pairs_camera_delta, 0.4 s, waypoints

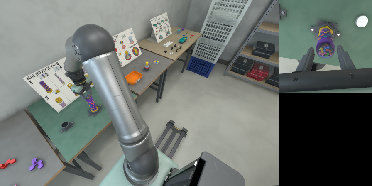R -335 18 742, 0 67 75, 38 -69 62, 47. Base. Camera 1538, 0 -66 -75

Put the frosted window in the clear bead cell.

position x=+1 y=-9 z=-7 rotation rx=+0.0 ry=-0.3 rz=-0.4 grip=+17
